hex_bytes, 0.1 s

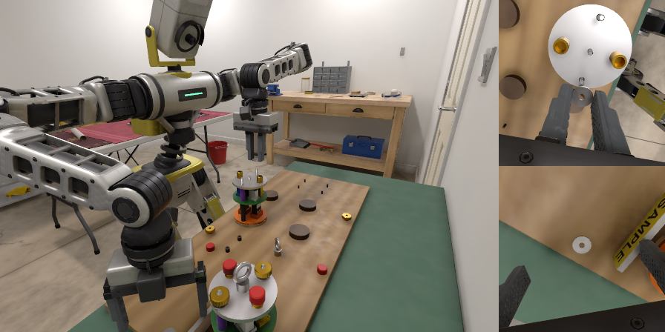R -143 362 291, 0 100 0, 98 0 22, 110. L 13 232 669, 0 100 0, -87 0 50, 21. Base. Camera 424, -1 36 93, 100 2 0

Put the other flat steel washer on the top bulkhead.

8008008008008008000097F47FC86C800800800FFF800800800
